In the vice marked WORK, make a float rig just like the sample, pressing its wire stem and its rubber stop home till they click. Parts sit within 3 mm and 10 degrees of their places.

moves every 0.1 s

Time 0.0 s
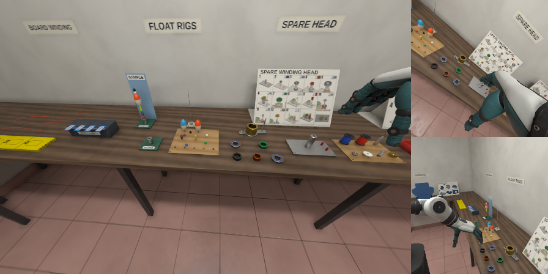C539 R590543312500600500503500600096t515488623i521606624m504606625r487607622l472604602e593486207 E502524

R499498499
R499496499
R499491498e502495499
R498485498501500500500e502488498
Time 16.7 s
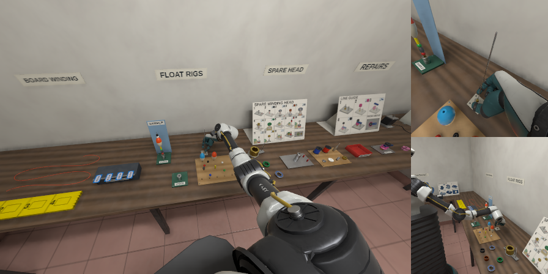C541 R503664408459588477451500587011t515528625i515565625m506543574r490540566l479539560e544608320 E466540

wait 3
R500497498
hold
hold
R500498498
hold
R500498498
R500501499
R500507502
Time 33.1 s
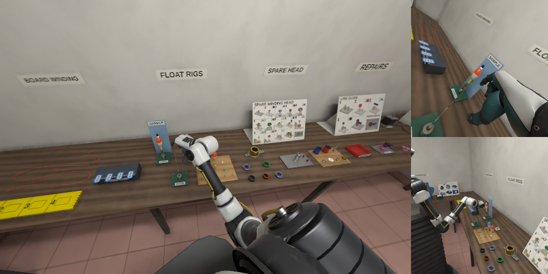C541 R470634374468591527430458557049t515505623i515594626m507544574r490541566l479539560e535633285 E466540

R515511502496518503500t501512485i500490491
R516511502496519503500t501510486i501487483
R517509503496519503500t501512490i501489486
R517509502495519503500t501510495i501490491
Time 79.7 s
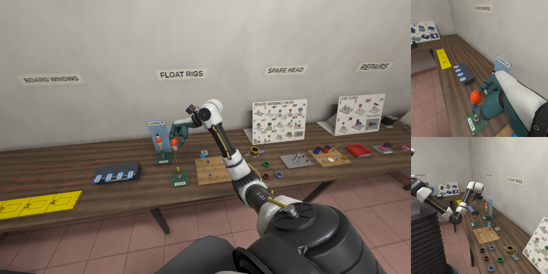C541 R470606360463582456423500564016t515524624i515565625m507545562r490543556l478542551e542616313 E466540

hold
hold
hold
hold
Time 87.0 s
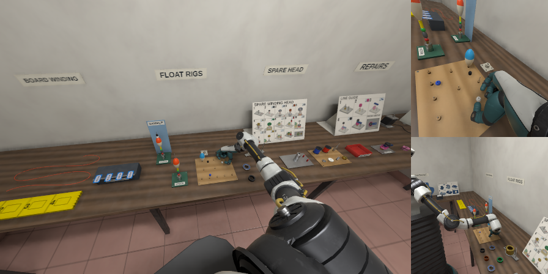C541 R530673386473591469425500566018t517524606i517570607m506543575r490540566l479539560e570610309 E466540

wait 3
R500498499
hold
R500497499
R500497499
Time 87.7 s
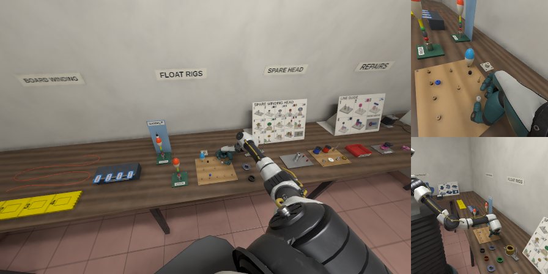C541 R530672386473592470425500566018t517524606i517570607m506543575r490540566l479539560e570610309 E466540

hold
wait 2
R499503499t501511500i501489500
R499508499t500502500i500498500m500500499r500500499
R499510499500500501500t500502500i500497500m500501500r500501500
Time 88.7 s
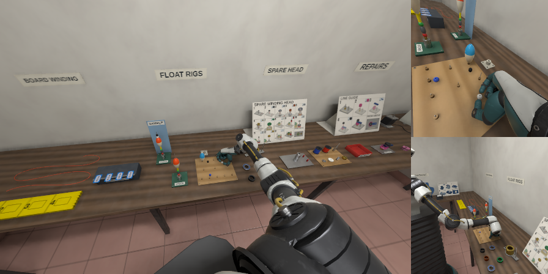C541 R530677386473591470425499566009t517529606i518562607m506543573r490540565l479539559e567611310 E466540

Rt500503500m500500501r500500501l500500501
Rt500504500
Rt501500500
Rt500501499i500497499m500500498r500500498l500500498
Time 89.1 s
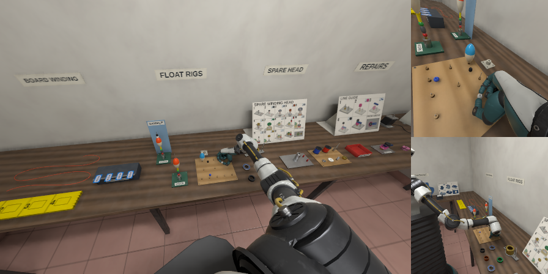C541 R530677386473591470425500566004t518533606i518560608m506543574r490540566l478539560e567611310 E466540

R500493499m500500497r500500497
R500482499m500500497r500500497l501500497
R495473497t500502500i500498499m500500497r500500497l501501497
R487469492
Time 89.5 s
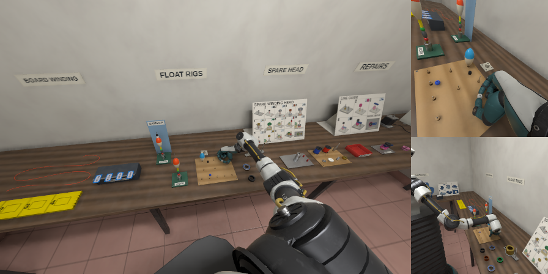C541 R530672386473591470425500566003t517533606i518559607m506543571r490540563l479539557e570610309 E466540

R476467488500499500500m500501498r500501498
R467463484i500498499l500500499
R461461482
R460461481m500500499
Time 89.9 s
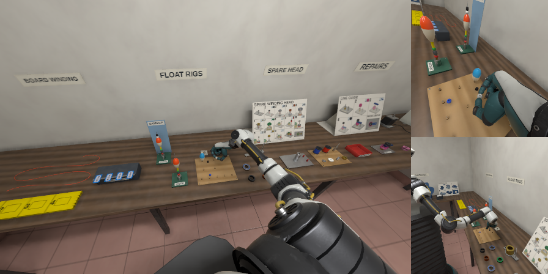C541 R518658381473592470424500565003t517533606i518558607m506544569r490541561l479540555e575611305 E466540

R460461481
R460461481t500502499i500497499r500501499
R459460481500499500500m500500499
R460460481t501503499r500501498l500501499
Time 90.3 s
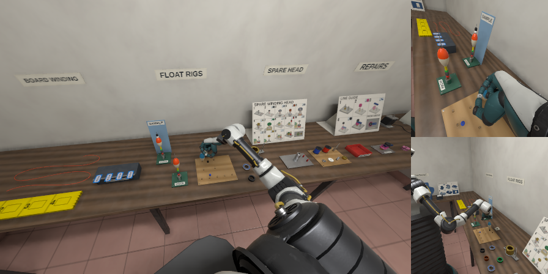C541 R502643374473591470424500565002t517534606i518558607m506544568r490542560l479540555e572614304 E466540

R460461481m500500499
R460461481499499500500
R459460481
R460461481
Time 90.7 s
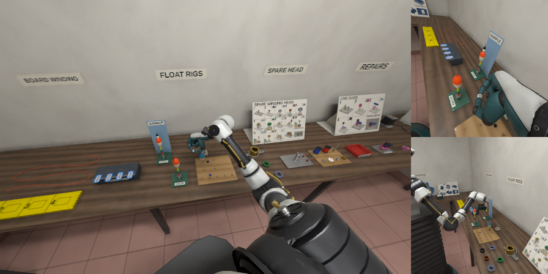C541 R487628366474591469423500564002t518534606i518558608m506544567r490542559l478541554e558618306 E466540

R460467481
R461477481
R465488483
R473497486t500502499
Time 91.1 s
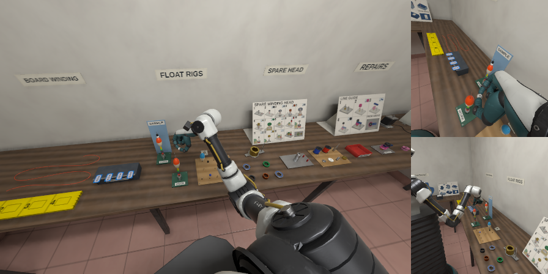C541 R472618360474591468423500564002t518534606i518558608m506544567r490542559l478541554e536622305 E466540

R483500491r500500501
Rm500500501
R498499498r500499501l501499501
hold
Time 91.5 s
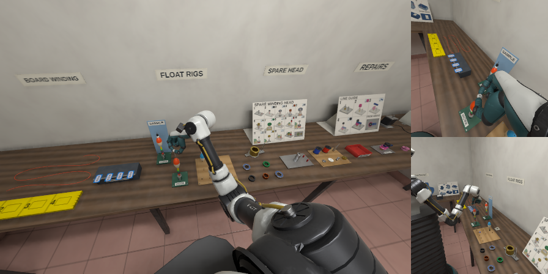C541 R468619358474591468423500564002t518534606i518558608m506544567r490542560l479541554e530624303 E466540

hold
hold
hold
R500500500
R500501500
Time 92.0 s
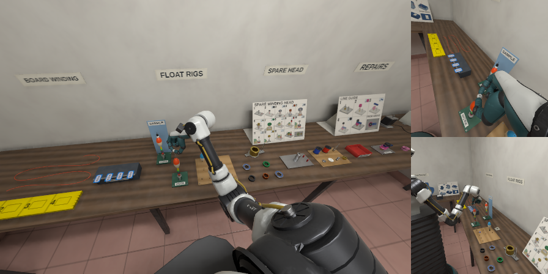C541 R468619358474591468423500564002t518534606i518558608m506544568r490541560l479540555e530624303 E466540

R500503500
R499504499
R499505499
R500505498
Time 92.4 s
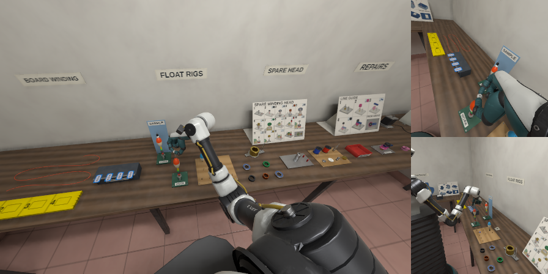C541 R467621358474591468423500564002t518534606i518558608m506544568r490541560l479540555e530624302 E466540

R500507498
R500510498
R499515499
R500519499
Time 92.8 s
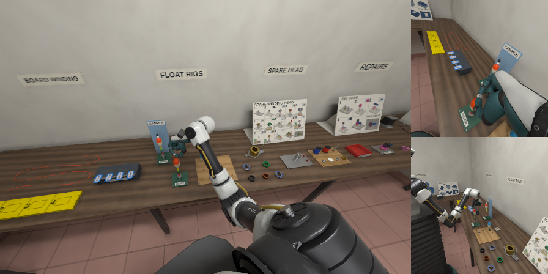C541 R468627358474591468423500564002t518534606i518558608m506544568r490541560l479540555e531626300 E466540

R500519499
R500513499
R499506499
hold
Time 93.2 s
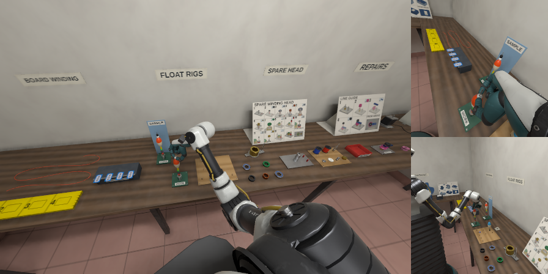C541 R468632358474591468423500564002t518534606i518558608m506544568r490541560l479540555e532627297 E466540

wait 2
Rt500501500i500499500
R499498499t501500500i500499500
R499497499t500498501i500502500
R501497500t500496500i500504499
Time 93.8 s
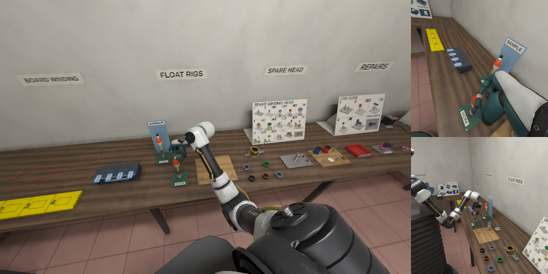C541 R467632358474591469423500564003t519533607i518559608m506544568r490541560l479540555e532627297 E466540

R508495509t499491500i499511499m500500502r500500501l500500501
R517495518t499491501i499509500m500500504r500500502l500500502
R525502525502501499500t499496500m500500505r500500503l500500503
R530513526503503498500l500500502
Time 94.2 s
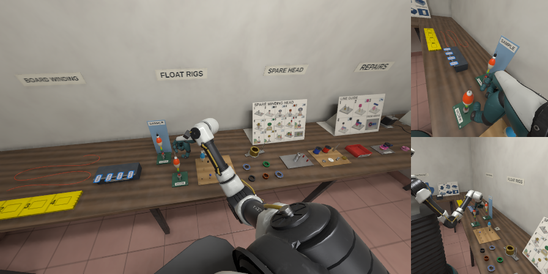C541 R473631365474592469423500564017t518524607i517569607m506544571r490541562l479540557e539624303 E466540

R533522527504504497500m500500502r500500502l500500502
R535527528504505496500m500500501r500500502
R537528530504505496500m500500501
R537529530505505496500l500499501
